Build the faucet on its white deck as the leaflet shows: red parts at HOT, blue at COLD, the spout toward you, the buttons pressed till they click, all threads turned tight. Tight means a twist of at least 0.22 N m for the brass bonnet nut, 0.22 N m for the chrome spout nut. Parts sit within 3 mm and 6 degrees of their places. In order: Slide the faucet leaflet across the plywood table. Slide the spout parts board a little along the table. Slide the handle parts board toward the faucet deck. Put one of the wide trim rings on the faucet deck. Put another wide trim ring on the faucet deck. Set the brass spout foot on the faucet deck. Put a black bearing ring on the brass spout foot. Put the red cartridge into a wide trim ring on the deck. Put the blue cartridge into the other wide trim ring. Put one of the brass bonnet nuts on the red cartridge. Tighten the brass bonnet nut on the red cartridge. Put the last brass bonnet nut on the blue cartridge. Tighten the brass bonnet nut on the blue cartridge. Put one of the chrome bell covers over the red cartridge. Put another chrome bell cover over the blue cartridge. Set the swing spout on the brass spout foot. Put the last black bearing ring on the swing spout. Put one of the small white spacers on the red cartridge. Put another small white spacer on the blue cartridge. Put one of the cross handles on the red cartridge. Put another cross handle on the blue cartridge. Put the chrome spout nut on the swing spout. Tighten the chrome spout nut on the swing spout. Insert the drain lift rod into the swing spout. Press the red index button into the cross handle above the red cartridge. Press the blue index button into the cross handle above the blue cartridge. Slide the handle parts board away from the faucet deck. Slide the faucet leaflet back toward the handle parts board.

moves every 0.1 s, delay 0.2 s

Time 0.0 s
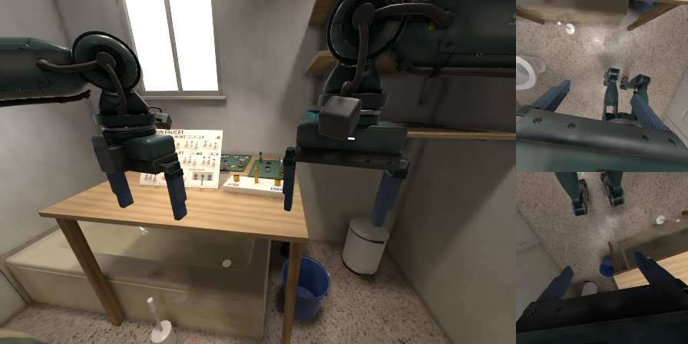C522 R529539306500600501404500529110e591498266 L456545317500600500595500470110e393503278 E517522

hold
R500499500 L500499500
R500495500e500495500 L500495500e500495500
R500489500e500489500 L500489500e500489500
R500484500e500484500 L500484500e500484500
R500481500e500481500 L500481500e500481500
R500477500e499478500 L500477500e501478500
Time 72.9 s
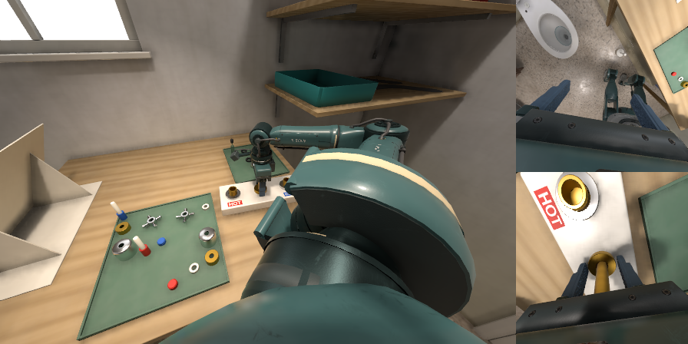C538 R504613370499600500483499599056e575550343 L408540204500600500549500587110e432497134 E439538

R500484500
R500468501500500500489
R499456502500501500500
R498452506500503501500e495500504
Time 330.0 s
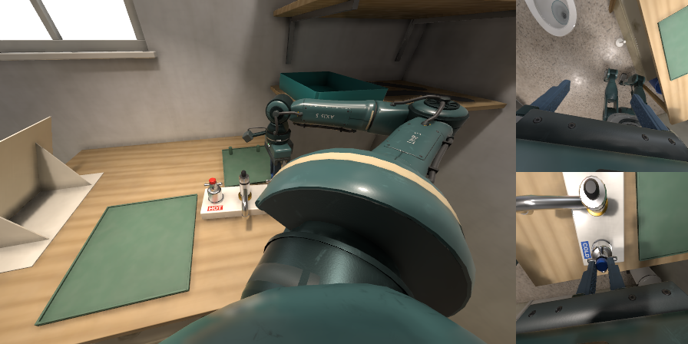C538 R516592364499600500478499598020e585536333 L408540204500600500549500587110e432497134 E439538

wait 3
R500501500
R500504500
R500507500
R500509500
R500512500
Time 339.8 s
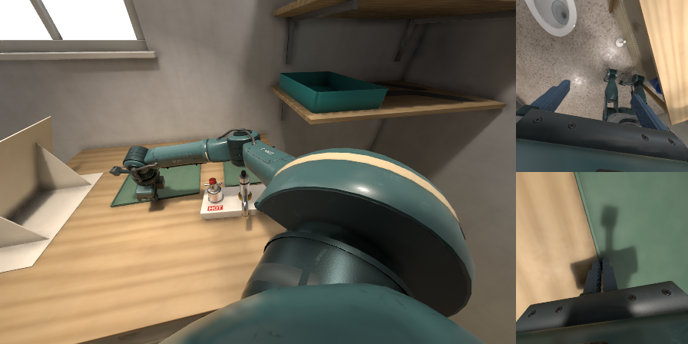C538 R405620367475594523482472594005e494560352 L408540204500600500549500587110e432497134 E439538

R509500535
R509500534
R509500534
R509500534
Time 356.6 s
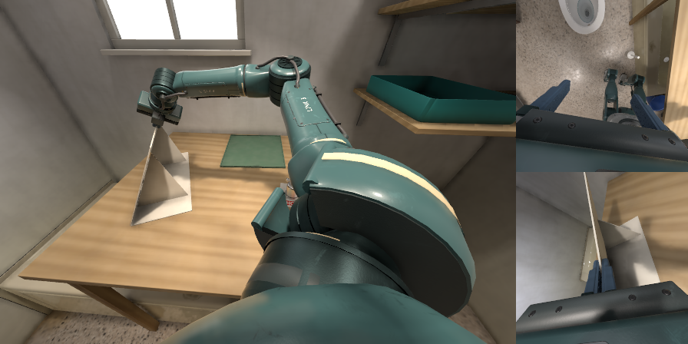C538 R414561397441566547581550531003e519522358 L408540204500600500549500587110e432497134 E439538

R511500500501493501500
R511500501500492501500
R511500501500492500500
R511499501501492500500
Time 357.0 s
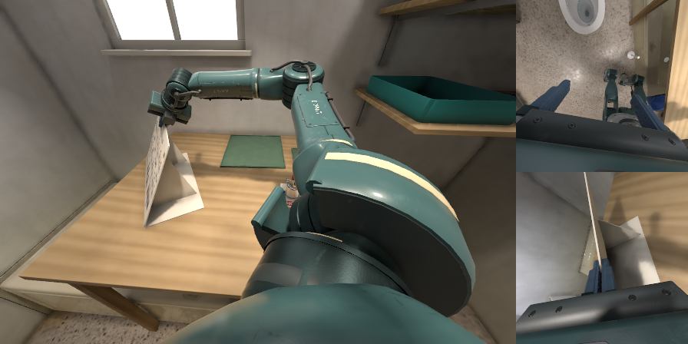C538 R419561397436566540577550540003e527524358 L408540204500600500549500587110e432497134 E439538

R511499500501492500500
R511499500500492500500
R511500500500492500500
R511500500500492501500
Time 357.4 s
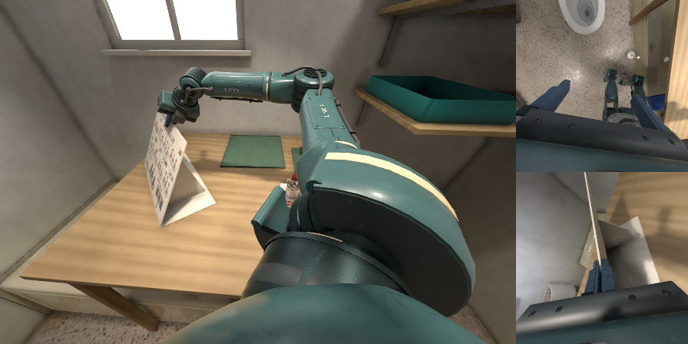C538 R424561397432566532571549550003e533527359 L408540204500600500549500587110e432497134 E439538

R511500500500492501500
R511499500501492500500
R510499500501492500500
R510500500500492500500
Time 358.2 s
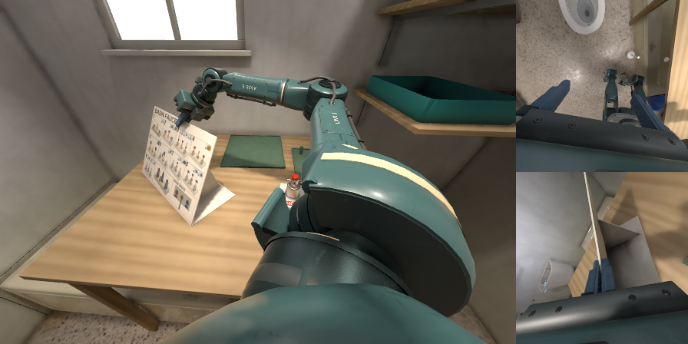C538 R433561397426566514557550566003e542532359 L408540204500600500549500587110e432497134 E439538

R510500500500492501500
R510500500501492500500
R510499499501492500500
R510500499500492500500
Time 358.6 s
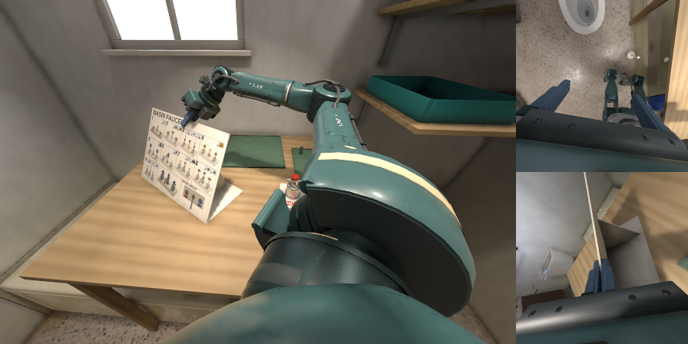C538 R438561397425566505548549572003e544534358 L408540204500600500549500587110e432497134 E439538

R510500499500491500500
R510499499500491500500
R510500499500492500500
R510499499500492501500
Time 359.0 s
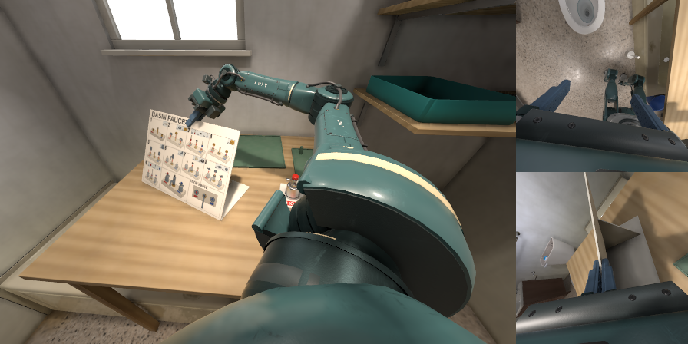C538 R442561397425566495539549578003e545535358 L408540204500600500549500587110e432497134 E439538

R510499498501492501500
R510500499501492501500
R510500499500492500500
R510500499500491500500
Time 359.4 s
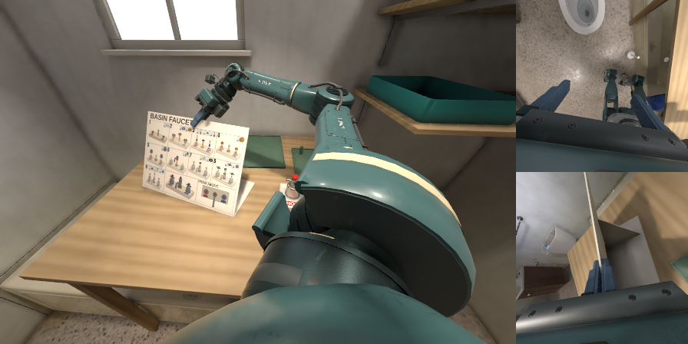C538 R446561396426566487529549582003e546536358 L408540204500600500549500587110e432497134 E439538

R509499498500491501500
R509499497500492501500
R509499498500492501500
R509499498500492501500
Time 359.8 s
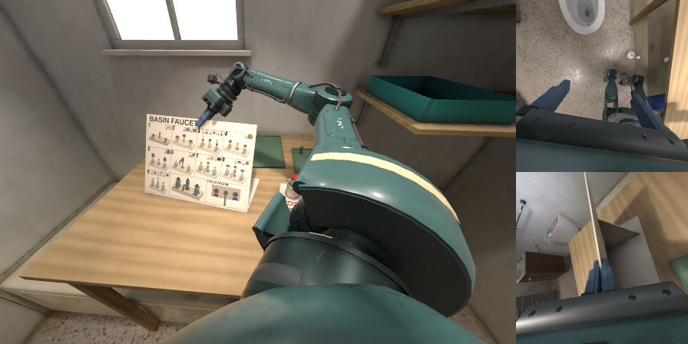C538 R451561395429566477519549585003e545536358 L408540204500600500549500587110e432497134 E439538

R508500498500493501500
R508500498500494500500
R507500499500494500500
R506499499500495501500
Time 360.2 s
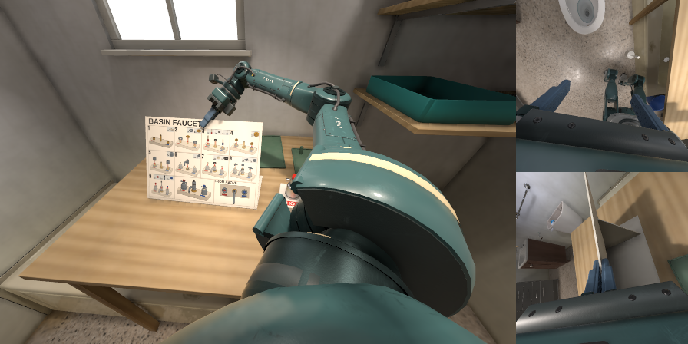C538 R455561394432566469509549587003e545536358 L408540204500600500549500587110e432497134 E439538

R505499499500496501500
R504500499500497501500
hold
R500502500
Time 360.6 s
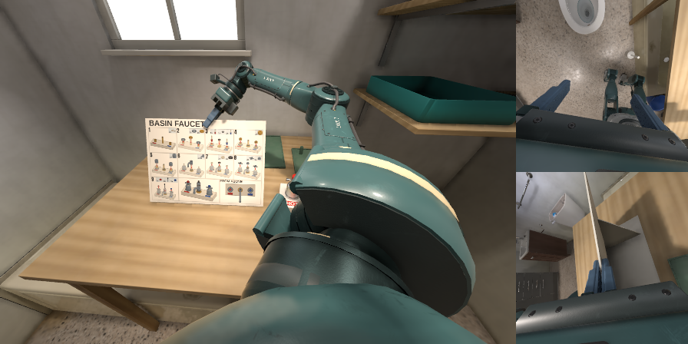C538 R457561394434566465503549587003e544536359 L408540204500600500549500587110e432497134 E439538

R500502500500499501500
hold
hold
R501501500500499501537
hold
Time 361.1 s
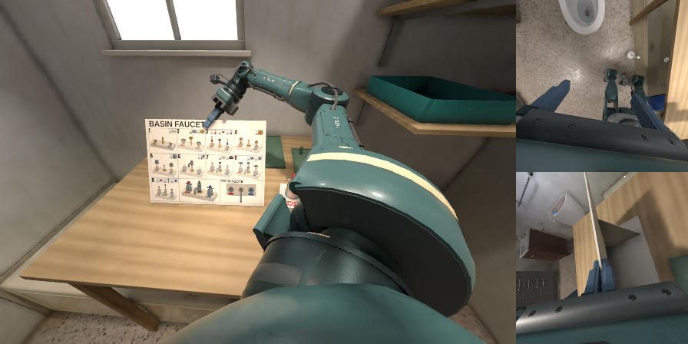C538 R457561394434566464503549587003e543536359 L408540204500600500549500587110e432497134 E439538

R500501500
hold
hold
hold
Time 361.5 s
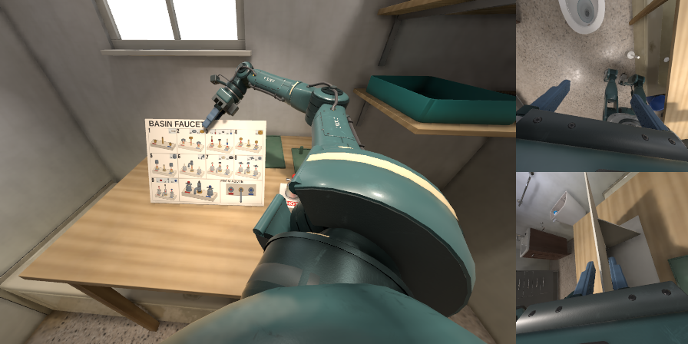C538 R457562394434566464501549587030e543536359 L408540204500600500549500587110e432497134 E439538

R502498501
R509491505
R517482510
R521475512
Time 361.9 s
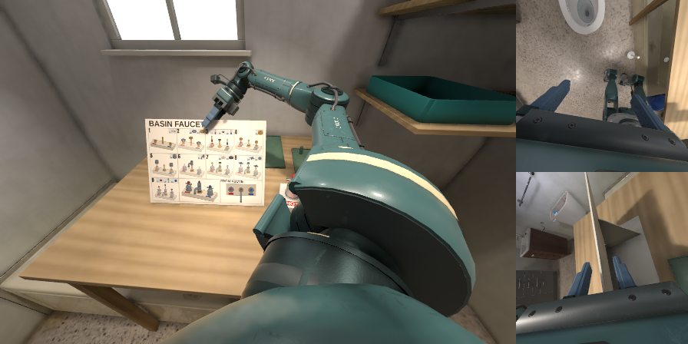C538 R458561394434566464501549587040e543536359 L408540204500600500549500587110e432497134 E439538

R521471511e499489498
R516467508
R510465505
R506466504
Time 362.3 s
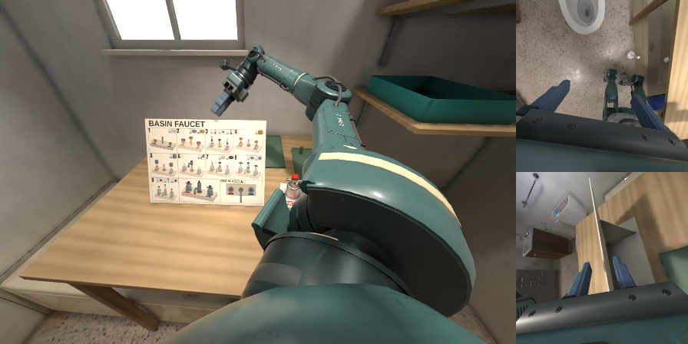C538 R467550399434566464501549587040e544533358 L408540204500600500549500587110e432497134 E439538

R504470503
R503482501
hold
hold
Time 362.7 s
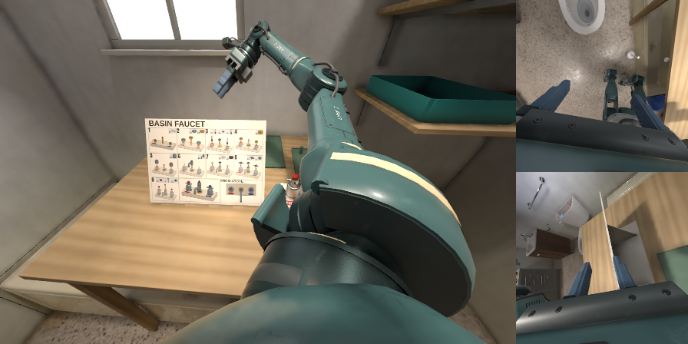C538 R470536400434566464501549587040e539527358 L408540204500600500549500587110e432497134 E439538

hold
hold
hold
hold
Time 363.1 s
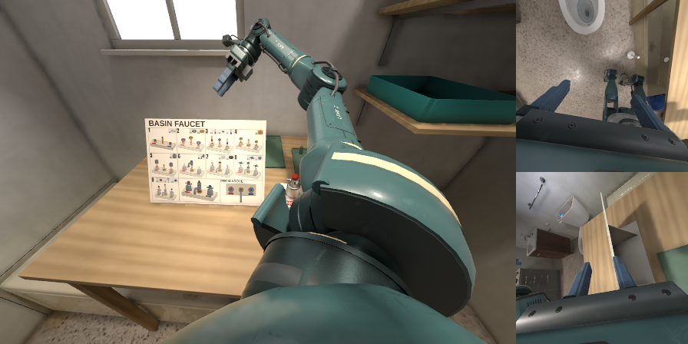C538 R470535400434566464501549587040e538526358 L408540204500600500549500587110e432497134 E439538

hold
hold
hold
hold
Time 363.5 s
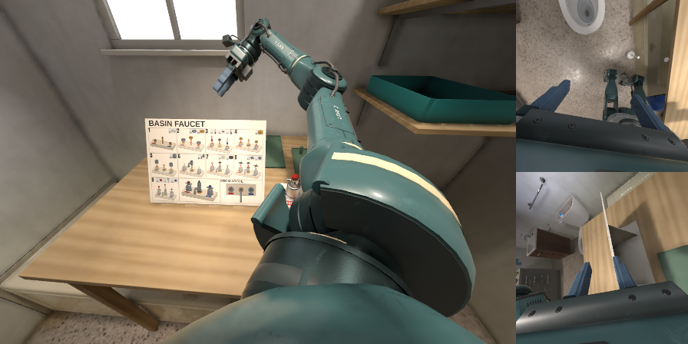C538 R470535400434566464501549587040e538526358 L408540204500600500549500587110e432497134 E439538

done
